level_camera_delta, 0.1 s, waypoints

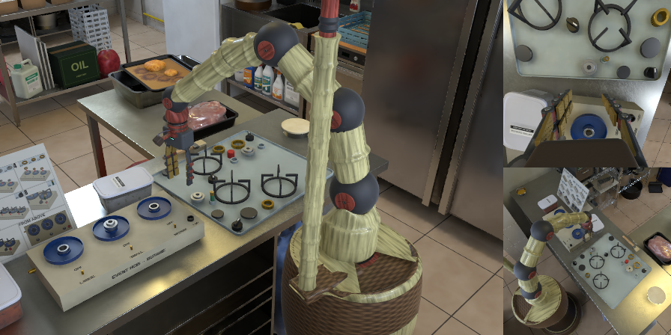R -227 940 1412, -1 100 0, 78 1 -63, 64. Camera 1960, 0 54 84, 100 -1 0

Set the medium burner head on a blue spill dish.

R534533535501530499500
